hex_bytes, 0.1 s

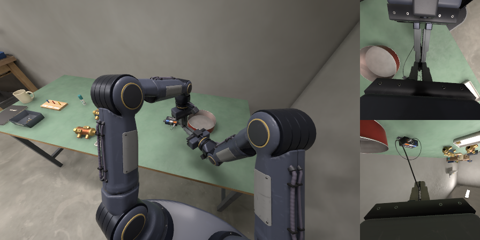R 35 548 458, -57 18 80, -82 0 -58, 4. L 21 540 478, 5 99 -10, -84 -1 -55, 9. Camera 1544, 0 72 69, 100 0 0

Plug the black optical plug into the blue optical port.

8007FE7FC800800800C92800800800800800800FFF
